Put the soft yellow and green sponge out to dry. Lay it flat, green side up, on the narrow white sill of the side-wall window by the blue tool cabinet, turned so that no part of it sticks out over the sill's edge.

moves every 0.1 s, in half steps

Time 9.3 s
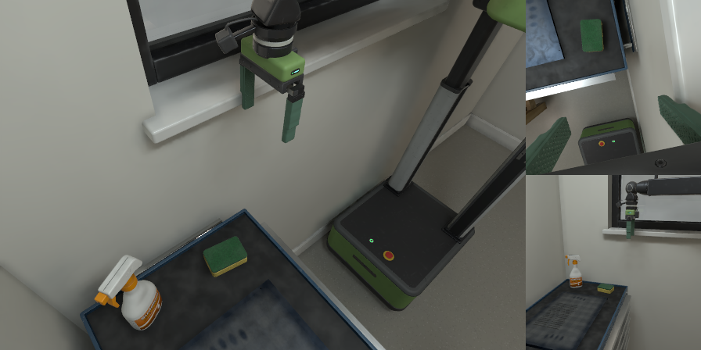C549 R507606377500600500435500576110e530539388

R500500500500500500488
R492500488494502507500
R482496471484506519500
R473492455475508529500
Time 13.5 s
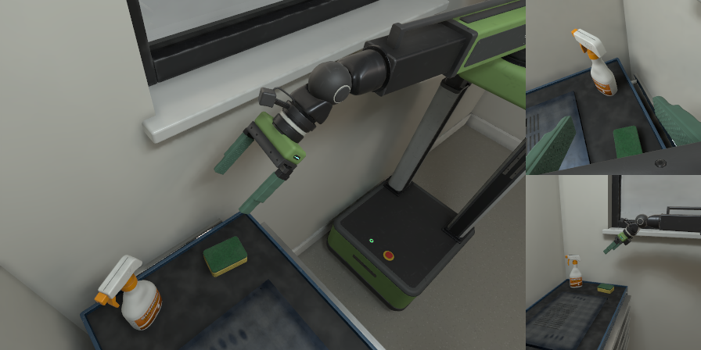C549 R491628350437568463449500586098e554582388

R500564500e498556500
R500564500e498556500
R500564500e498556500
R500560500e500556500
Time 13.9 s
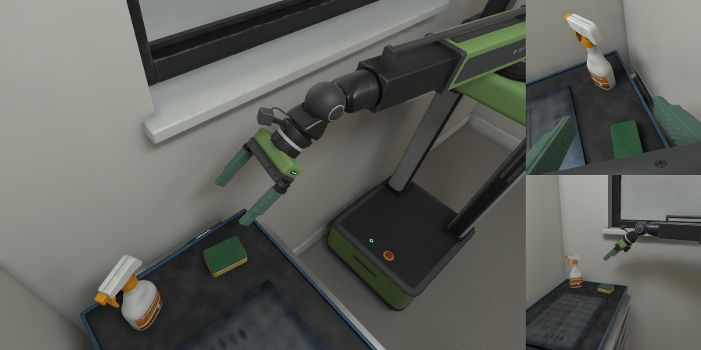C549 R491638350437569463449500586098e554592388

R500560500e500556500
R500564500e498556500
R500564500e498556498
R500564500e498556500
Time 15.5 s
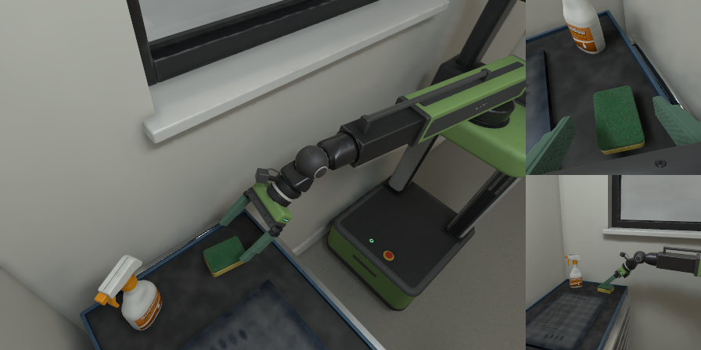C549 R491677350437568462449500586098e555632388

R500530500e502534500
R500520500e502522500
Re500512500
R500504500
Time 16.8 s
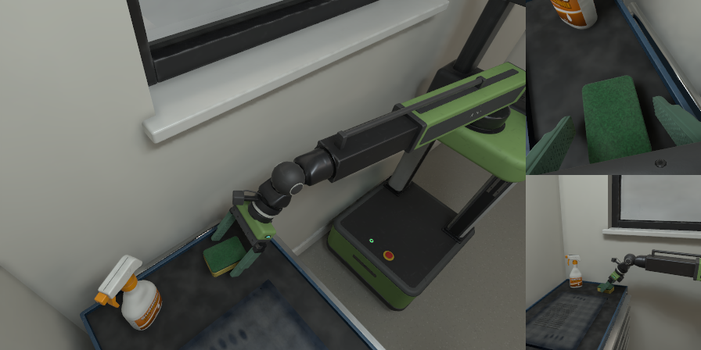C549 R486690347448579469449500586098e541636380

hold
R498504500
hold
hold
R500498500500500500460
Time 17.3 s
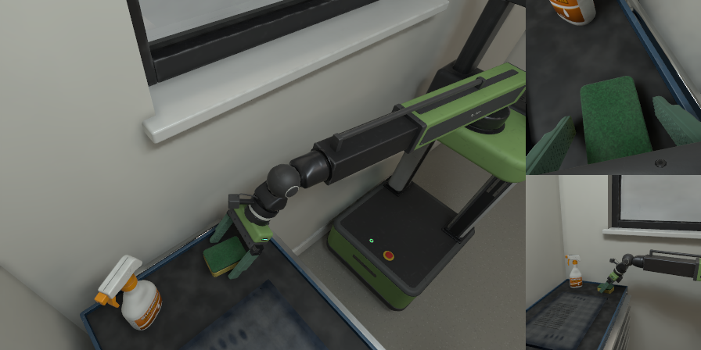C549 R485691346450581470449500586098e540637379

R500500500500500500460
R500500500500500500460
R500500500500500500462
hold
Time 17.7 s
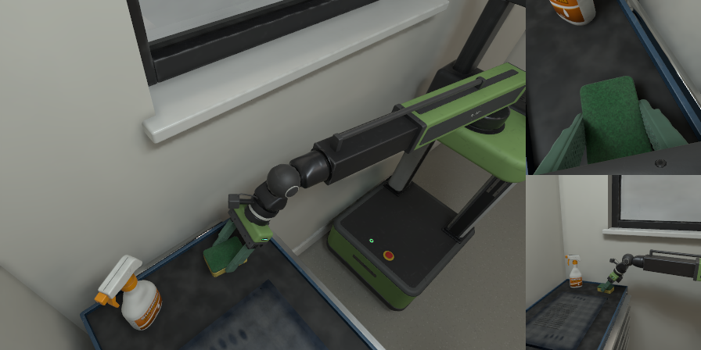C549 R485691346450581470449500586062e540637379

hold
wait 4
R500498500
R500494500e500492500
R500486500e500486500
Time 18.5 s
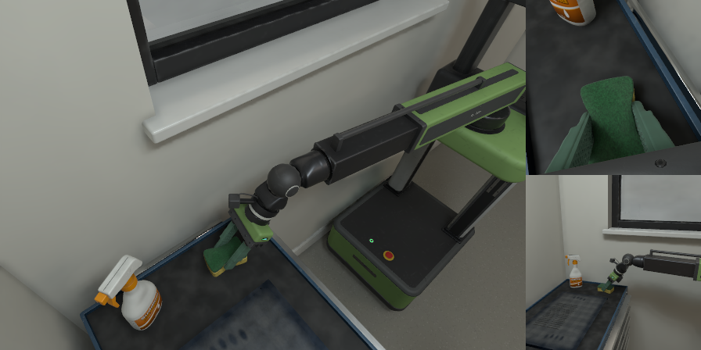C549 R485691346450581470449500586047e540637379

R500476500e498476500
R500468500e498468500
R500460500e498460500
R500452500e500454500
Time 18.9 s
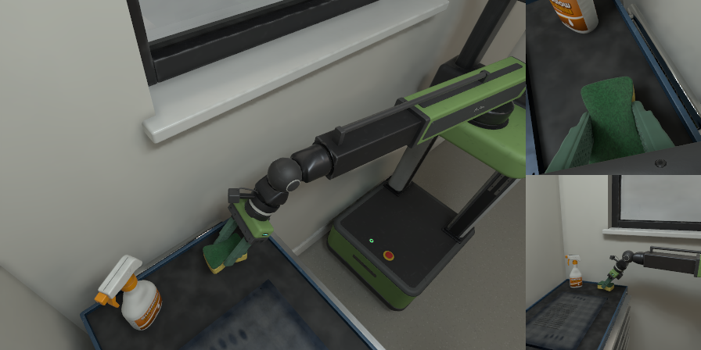C549 R485686346450581470449500586047e540632379

R500442500e502448500
R500436500e505444503
R500432500e505442503
R500430500e505442503
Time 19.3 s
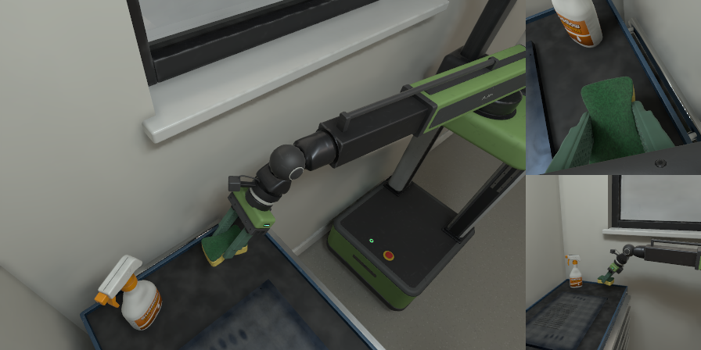C549 R485675346449581470449500586047e540623379

R500432500e503444503
R500436500e502444500
R500436500e500444500
R500436500e500444500
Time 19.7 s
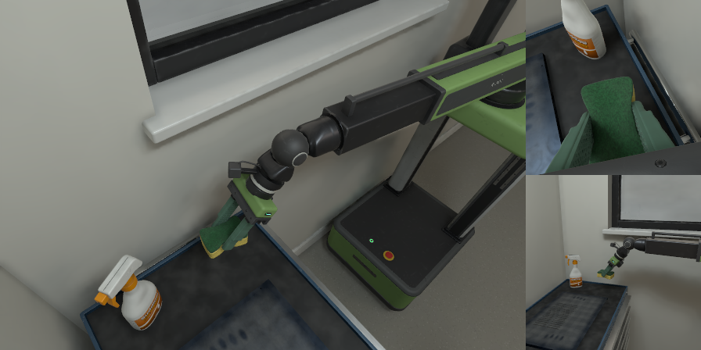C549 R485665346449580470449500586047e541613380

R500436500e500444500
R500436500e500444500
R500436500e500444500
R500436500e500444500
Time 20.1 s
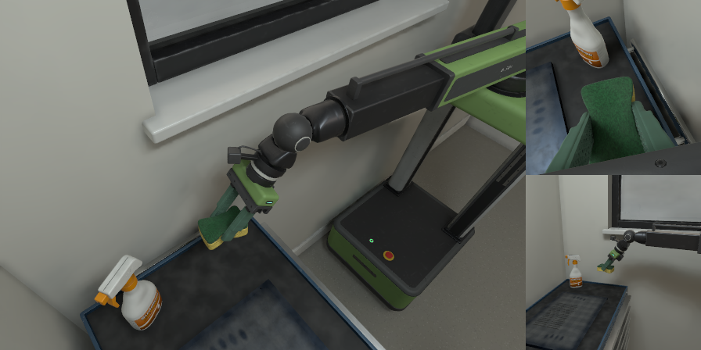C549 R485655346449580470449500586047e541603380

R500436500e500444500
R500434500e502444500
R498434500e502444500
R500434500e502444500
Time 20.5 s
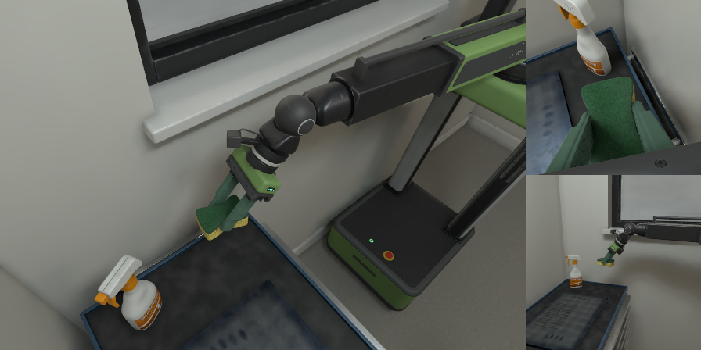C549 R485645346449580470449500586047e541593380

R500436500e500444500
R500436500e500444500
R500436500e500444500
R500436500e500444500
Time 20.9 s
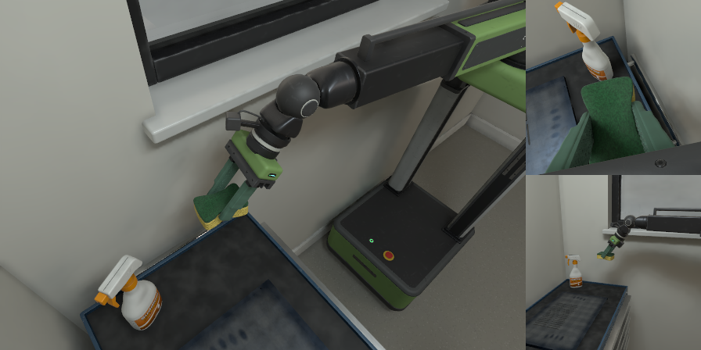C549 R485635346449580470449500586047e541583380

R500436500e500444500
R500436500e500444500
R500434500e502444500
R500436500e500444500
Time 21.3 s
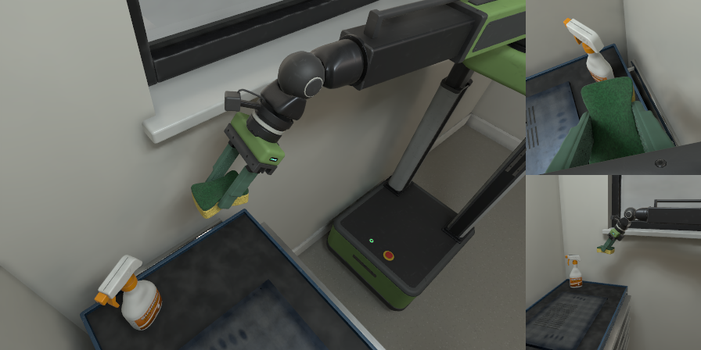C549 R485625346449580470449500586047e541573380

R500436500e500444500
R500436500e500444500
R498436500e500444500
R498436500e500444500
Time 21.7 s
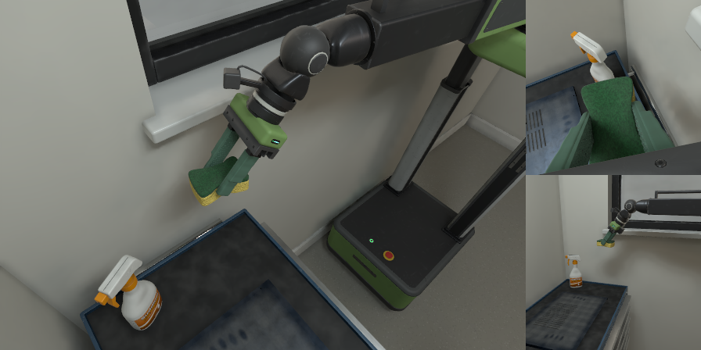C549 R485615346449580470449500586047e541563380

R500434500e502444500
R500436500e502444500
R500436498e502444500
R500440498e498444498
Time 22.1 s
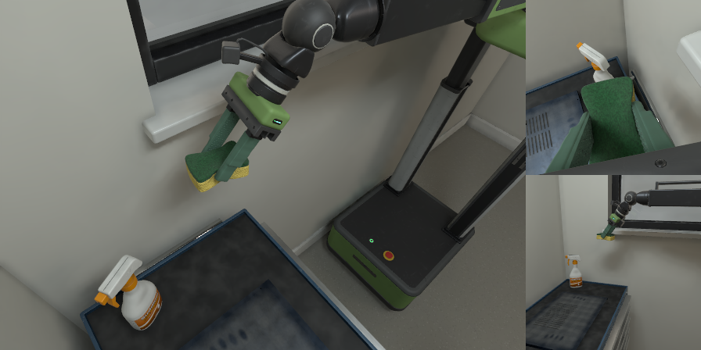C549 R485605346449580470449500586047e540553380

R500446500e495444497
R500454500e495448497
R500464500e496460499
R500476500e498474500
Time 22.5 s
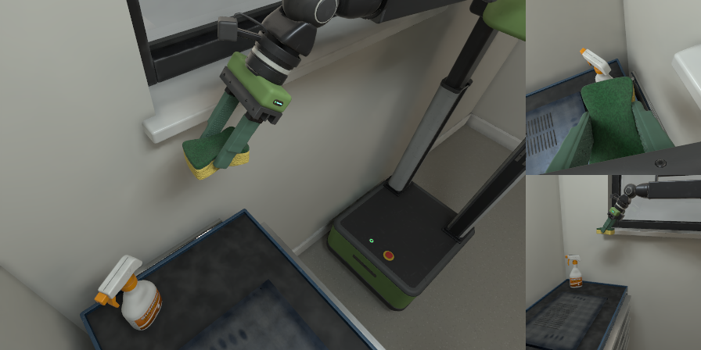C549 R485598346450581470449500586047e540544379

R500486500e500486500
hold
hold
hold
R492480519493498513500
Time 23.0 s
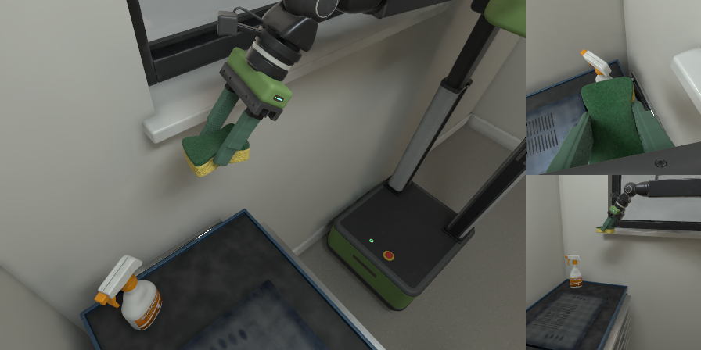C549 R485596346450581470449500586047e540542379

R485458542485496523500
R477446575481492529500
R474448601482490527500
R470462616487486520500
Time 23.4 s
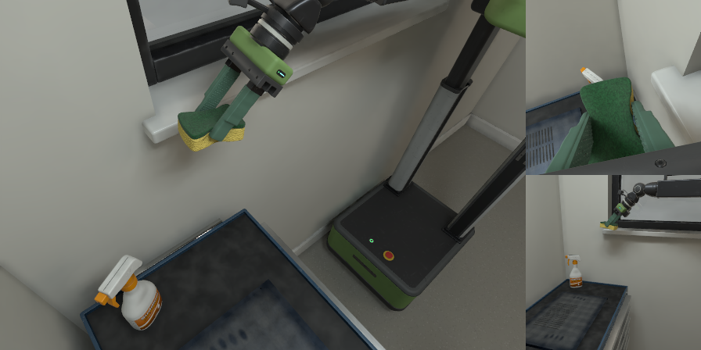C549 R482590354442572463446500584047e543542394

R471476625494486511500
R470494627499486504500
R473506623503488497500
R478520608506488491500
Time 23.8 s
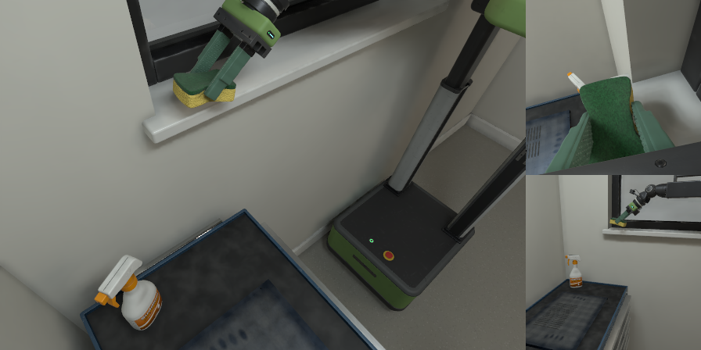C549 R477587378442567455439500579047e539542416

R483530588511490486500
R491538561516494483500
R495540540519498480500
R500536518516500481500
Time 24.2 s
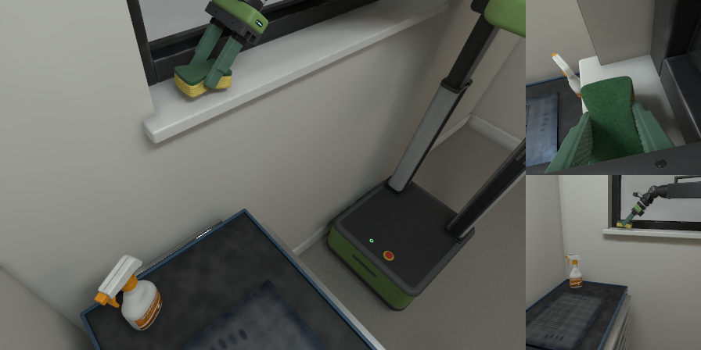C549 R474592390450575458435500576047e532542425

R502530509514500485500
R502520502508500490500
R502510500
hold
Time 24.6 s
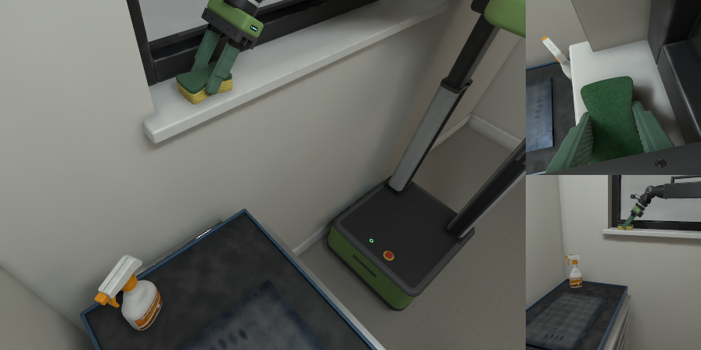C549 R475596391455581462435500576047e529542423

hold
R500500500
hold
R500500500500500500537
hold
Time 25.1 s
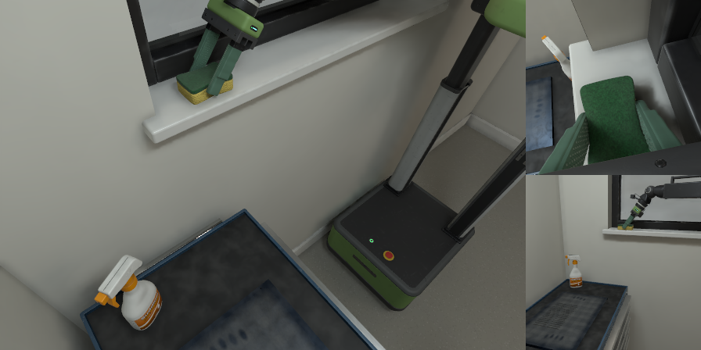C549 R475596391456581462435500576062e529542423

hold
hold
hold
hold
R505490503495500505500
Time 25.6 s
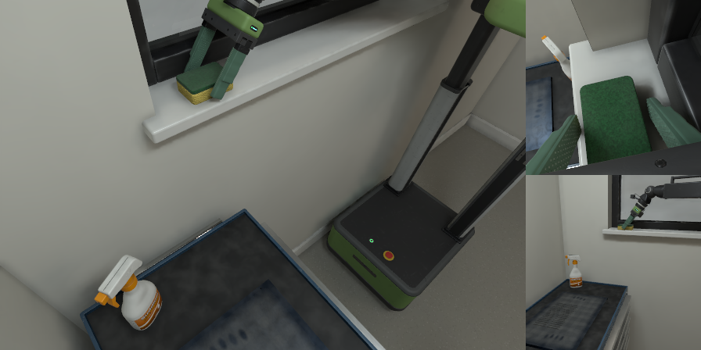C549 R475596391456581462435500576084e529542423

R514472511489500514500
R528452522480500524500
R542436532475500529500
R561432528475500531500
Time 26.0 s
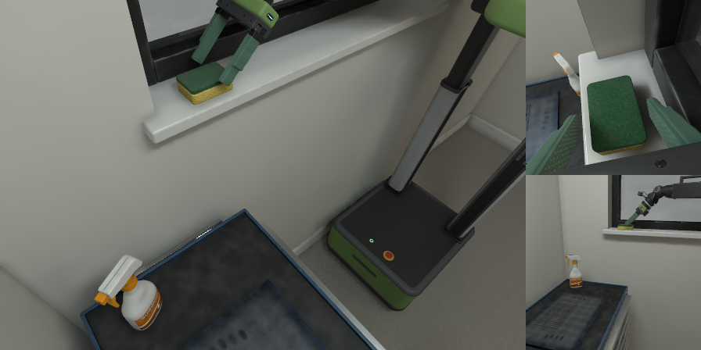C549 R480589395446570454435500576084e538542430

R582436510478500528500
R600448485481500520500
R611460461486500515500
R606472445490500510500
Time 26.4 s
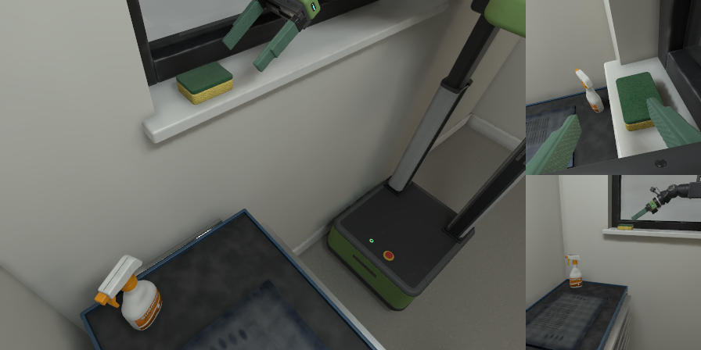C549 R494581394438558448435500576084e560542434

R596482437494500507500
R569490447
R540494468
hold
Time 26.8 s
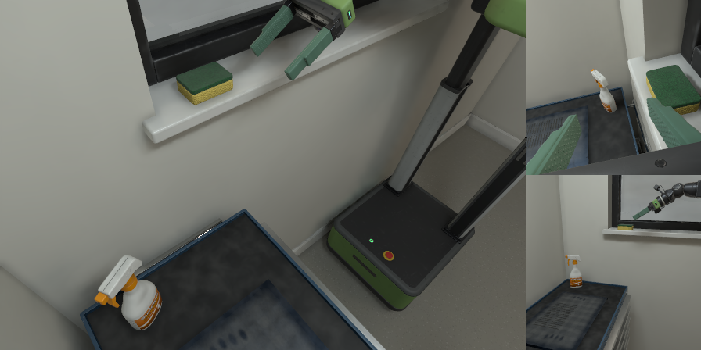C549 R508579384436555446436500577084e574542428

hold
hold
hold
hold
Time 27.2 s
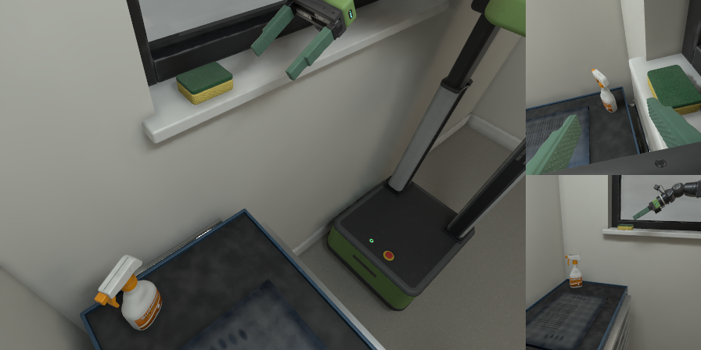C549 R508578384436555446435500576084e574541428

hold
hold
hold
hold
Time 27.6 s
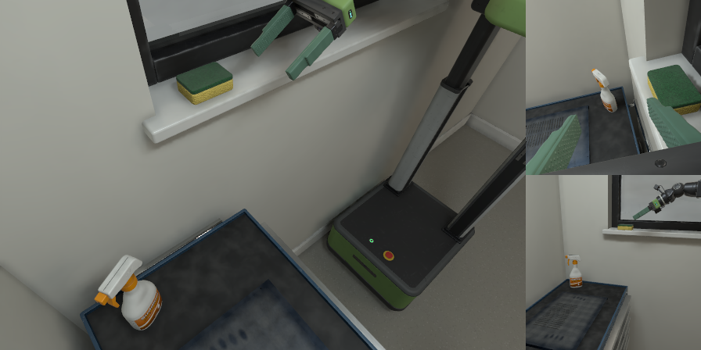C549 R508578384436555446435500576084e574541428

done
